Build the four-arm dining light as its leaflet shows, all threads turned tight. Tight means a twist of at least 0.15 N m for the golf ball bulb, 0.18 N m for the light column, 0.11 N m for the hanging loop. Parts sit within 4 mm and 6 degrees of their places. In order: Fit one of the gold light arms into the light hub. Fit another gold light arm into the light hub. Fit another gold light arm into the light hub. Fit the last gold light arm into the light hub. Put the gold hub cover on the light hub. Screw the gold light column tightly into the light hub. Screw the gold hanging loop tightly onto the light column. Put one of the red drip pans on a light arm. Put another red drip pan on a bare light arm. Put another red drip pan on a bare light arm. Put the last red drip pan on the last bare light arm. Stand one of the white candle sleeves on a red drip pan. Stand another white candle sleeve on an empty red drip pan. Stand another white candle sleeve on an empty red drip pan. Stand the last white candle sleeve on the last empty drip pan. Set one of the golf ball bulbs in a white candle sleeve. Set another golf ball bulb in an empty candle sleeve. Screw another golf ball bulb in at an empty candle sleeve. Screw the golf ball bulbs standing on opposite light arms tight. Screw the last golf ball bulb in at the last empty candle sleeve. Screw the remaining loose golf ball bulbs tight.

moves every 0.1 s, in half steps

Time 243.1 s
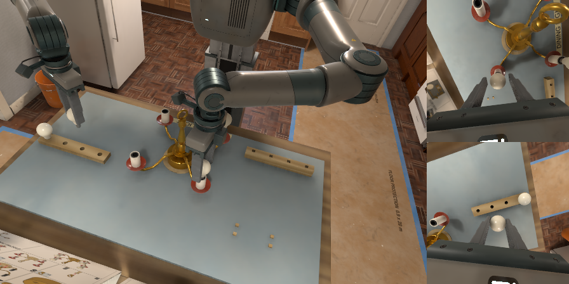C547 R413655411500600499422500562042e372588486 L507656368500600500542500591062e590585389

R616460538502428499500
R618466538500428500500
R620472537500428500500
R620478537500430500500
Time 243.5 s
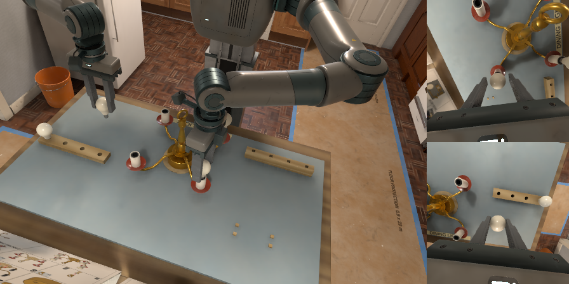C547 R431650416499600499404500528042e375586480 L507656368500600500542500591062e590585389

R622482539502430499500e536488439
R622486539502428501500
R622490539502428501500
R620494539500430500500
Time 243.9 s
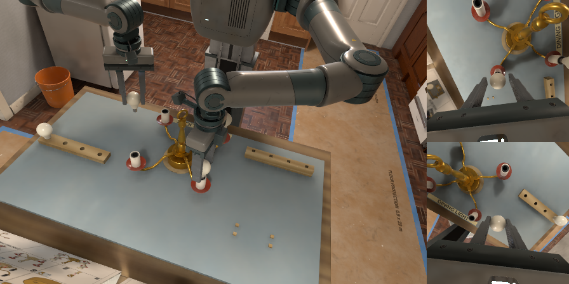C547 R452648423499600499401498484042e382584469 L507656368500600500542500591062e590585389

R616500538500432500500
R604504534502440499500
R588510528502448499500
R565512522502460499500
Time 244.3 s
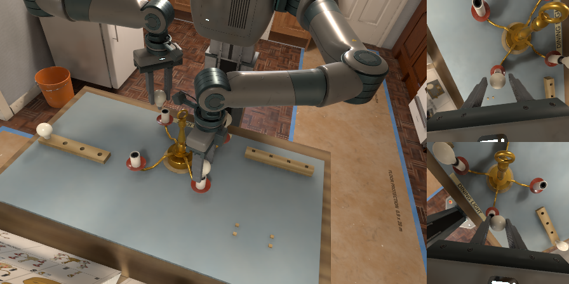C547 R473649429498600500416498445042e392585456 L508656368500600500542500591062e590585389

R544512516499472498500
R524506510
R510502505499494498500
R503500503
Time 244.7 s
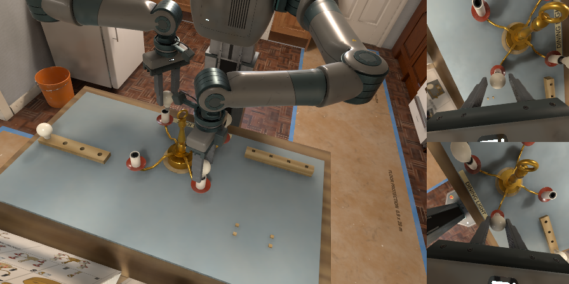C547 R477650430499600499422499437042e396587453 L507656368500600500542500591062e590585389

hold
R501498502
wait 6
R497498505
R495500510
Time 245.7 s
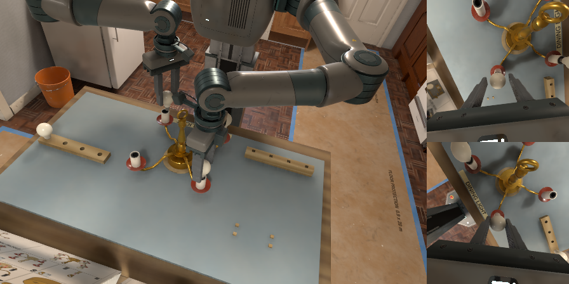C547 R477650431499600499422499437042e396587453 L508656368500600500542500591062e590585389

R493502512
R493504512
R495506510501500502500
R495508510
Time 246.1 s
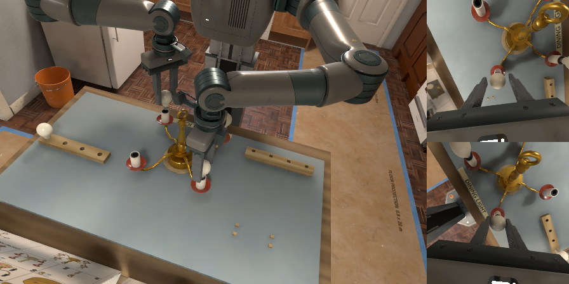C547 R476651432499600499422499437042e395587454 L507656368500600500542500591062e590585389

R496510507
R498510507
R499512504
R501512502
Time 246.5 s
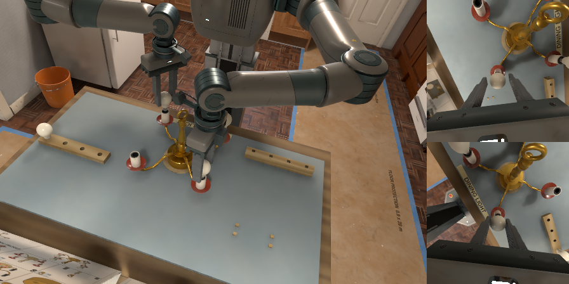C547 R475653433499600500422499437042e394589455 L507656368500600500542500591062e590585389

R501512502
R501512502
R501512502
R501512502
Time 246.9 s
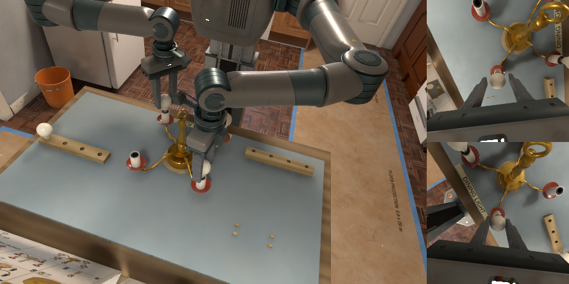C547 R475656433499600500422499437042e394590455 L507656368500600500542500591062e590585389

R501510502
hold
R501498502
hold
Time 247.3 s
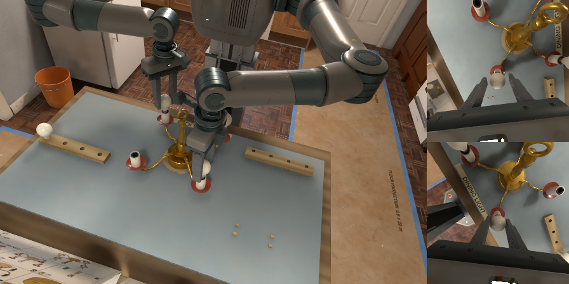C547 R475656433499600499422499437042e394591455 L508656368500600500542500591062e590585389

hold
hold
hold
hold
R502500501498544501500 L501498502500500500473
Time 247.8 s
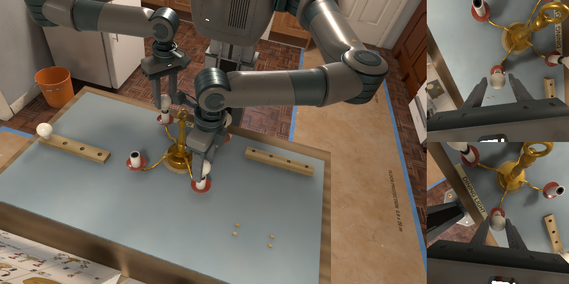C547 R475656433499600500421499438042e394591455 L507656368500600500542500591062e590585389

R502500501498586499500 L501498502500508500500
R502500501498618499500 L501498502500546500500
R502500501498626499500 L501498502500588500500
R502500501499628498500 L501498502500618500500
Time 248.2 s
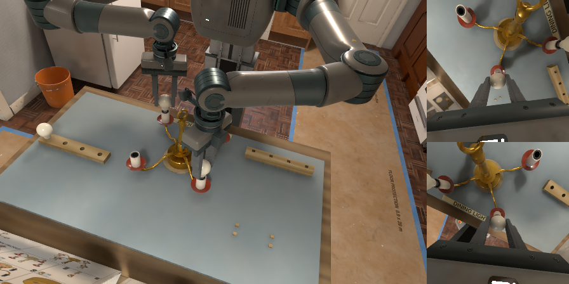C547 R475656433498600500400498503042e395593455 L507656368500600500569500572042e590585389

R502500501499628496500e497508505 L501498504500628500492
R502500501497628497500 L501498504500632500500
R502500501498628499500 L501498504500632500500
R502500501498628499500 L503500503500632500500
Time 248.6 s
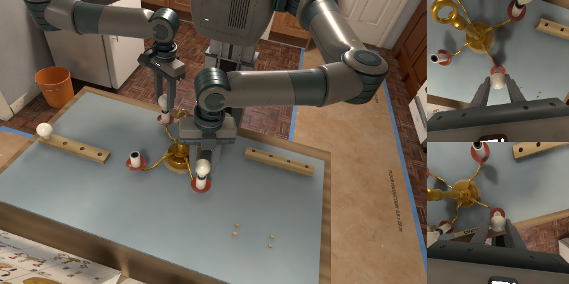C547 R475656433498600501431499573042e395594455 L507656368500600499600500500042e590585389

R502500501497628497500 L503500503500632500500
R502500499497628497500 L502500501499632498500
R502500499498628499500 L501498502499632498500
R502500499498628499500e497510505 L501498502499632498500e492496502
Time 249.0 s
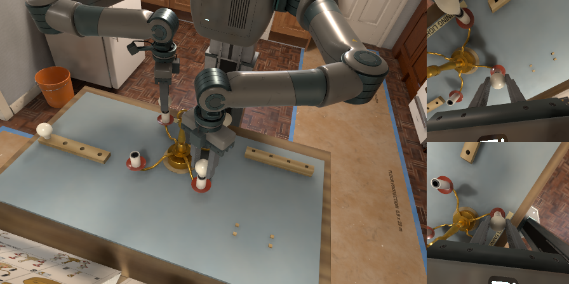C547 R475656433499600501503499600042e394597456 L507656368500600500569500428042e590585389

R502500499496628499500 L502500501499634498500
R502500499496626501500 L502500501499634498500
R502500499496626501500 L502500501499632498500
R501500498498628501500 L502500499499632498500
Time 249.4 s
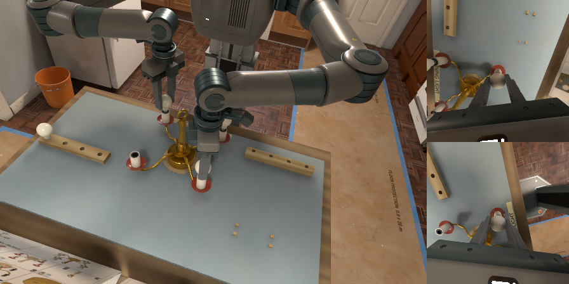C547 R475656433500600501572499569042e394599456 L507656368500600500495500400042e590584389

R501500498498628501500 L502500499499632498500
R501500498498628501500e504506499 L502498499500632500500
R502500499499628502500 L502498499498632501500e496494499
R502500499499628502500 L502498499498632501500
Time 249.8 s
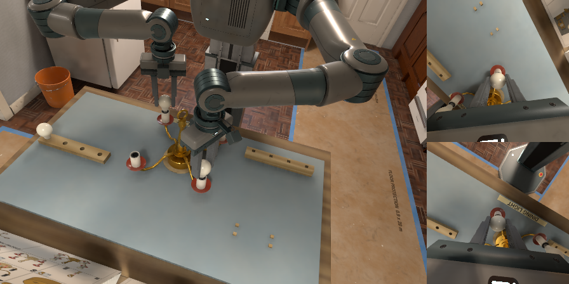C547 R475656433500600500600500497042e395600456 L507656368500600500424500435042e590584389

R502500499499628502500 L502498499498632501500
R500502500499628502500e499500498 L502498499498632501500
R500502500499628502500e495486497 L502498499500632500500
R500502500501628502500 L502498499500632500500
